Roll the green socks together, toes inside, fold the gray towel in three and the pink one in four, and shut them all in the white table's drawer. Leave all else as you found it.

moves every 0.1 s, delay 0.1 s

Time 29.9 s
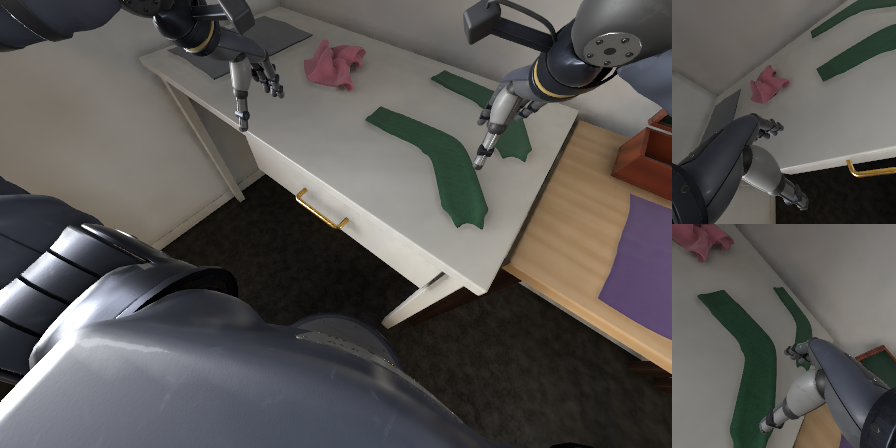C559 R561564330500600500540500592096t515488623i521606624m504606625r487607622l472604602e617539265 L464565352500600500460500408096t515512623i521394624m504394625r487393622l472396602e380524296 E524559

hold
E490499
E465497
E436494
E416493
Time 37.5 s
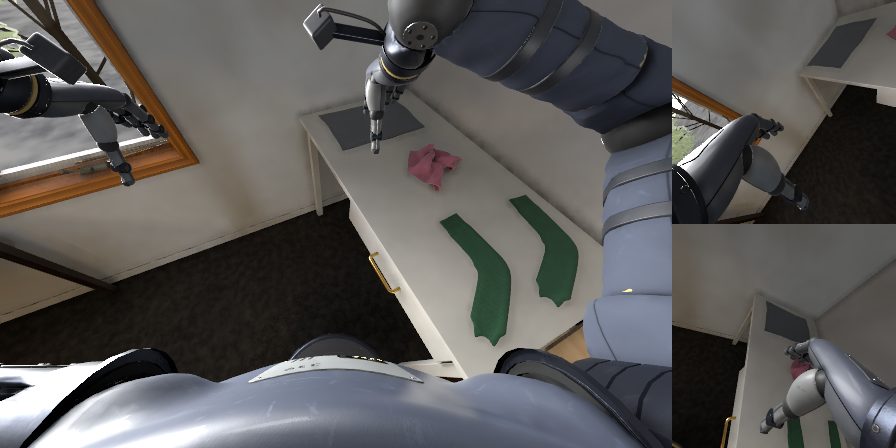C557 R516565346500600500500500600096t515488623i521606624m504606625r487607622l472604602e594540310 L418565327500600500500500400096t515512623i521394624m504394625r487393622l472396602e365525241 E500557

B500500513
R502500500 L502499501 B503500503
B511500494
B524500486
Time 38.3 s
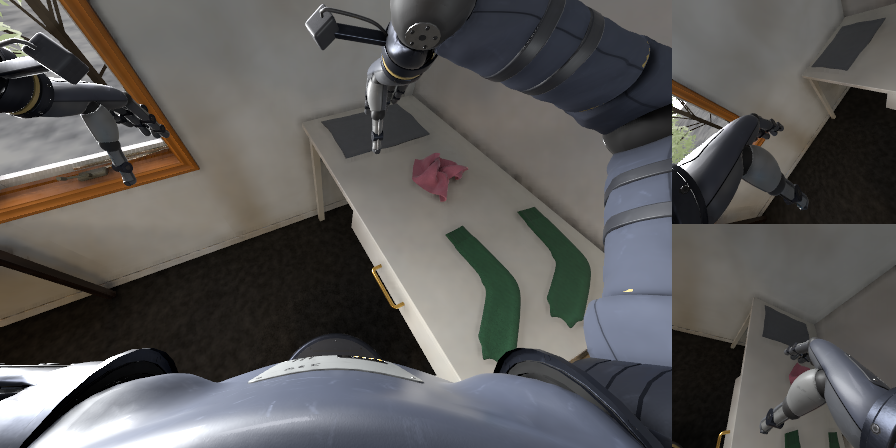C557 R517565346500600500500500600096t515488623i521606624m504606625r487607622l472604602e596540312 L418565327500600500500500400096t515512623i521394624m504394625r487393622l472396602e366525247 E500557

B563498466
B561498467
B556498469
B547499474
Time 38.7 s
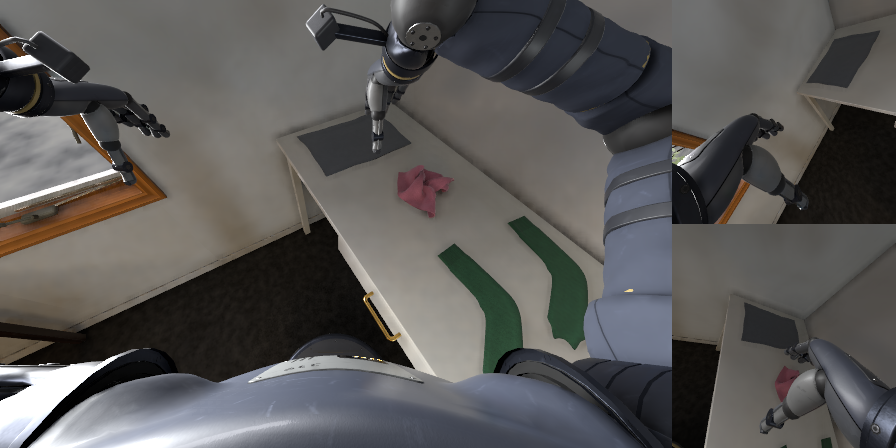C557 R517565346500600500500500600096t515488623i521606624m504606625r487607622l472604602e595540311 L418565327500600500500500400096t515512623i521394624m504394625r487393622l472396602e365524245 E500557

B537499481
B524500487
B511500494
B502500495
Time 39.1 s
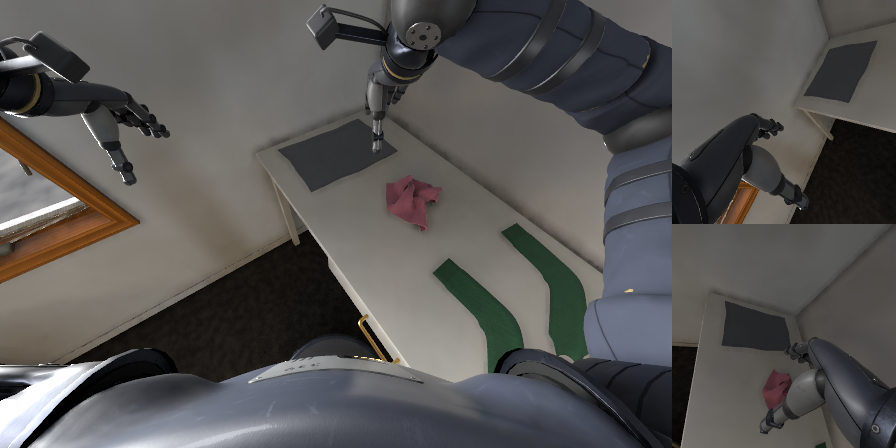C557 R517565346500600500500500600096t515488623i521606624m504606625r487607622l472604602e594540308 L418565327500600499500499400096t515512623i521394624m504394625r487393622l472396602e365524240 E500557

L499499495 B500500488
B500500479
B501500470
L502500503 B502500461
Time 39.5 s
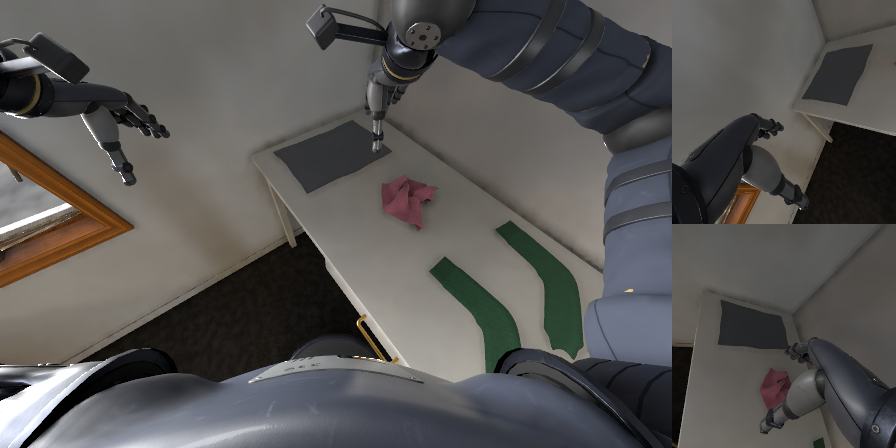C557 R517565346500600500500500600096t515488623i521606624m504606625r487607622l472604602e595540311 L418565327500600500500500400096t515512623i521394624m504394625r487393622l472396602e365525242 E500557

B502500453
L501499500 B502500446
R501499498 L501499499 B502500440
B503500435
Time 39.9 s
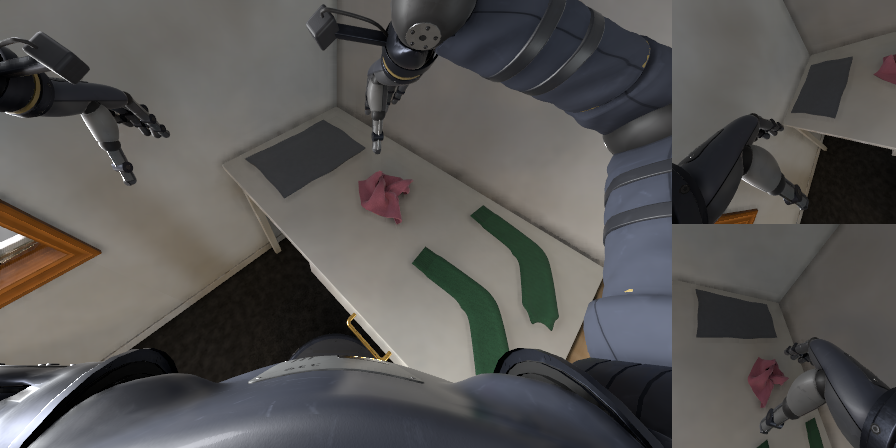C557 R517565346500600500500500600096t515488623i521606624m504606625r487607622l472604602e597540308 L418565327500600500500500400096t515512623i521394624m504394625r487393622l472396602e366524245 E500557

R502500501 B503500430
L501501501 B503500425
R501500500 B503500421
L501499499 B504499419
